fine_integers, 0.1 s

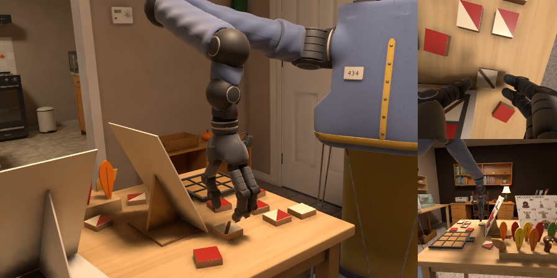R 757 -135 69, -1 1 -100, 22 98 1, 63, tips 0 -44 176, 15 42 178, -15 42 178. Camera 1443 356 435, -76 -60 -23, -61 79 -4
75738,-13532,6946,-3484,-31141,-136,6287,0,-4351,17629,1517,4186,17758,-1517,4186,17758

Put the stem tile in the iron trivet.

76112,-13577,6692,-4778,-30967,-153,6324,0,-4382,17633,1517,4220,17763,-1517,4221,17763
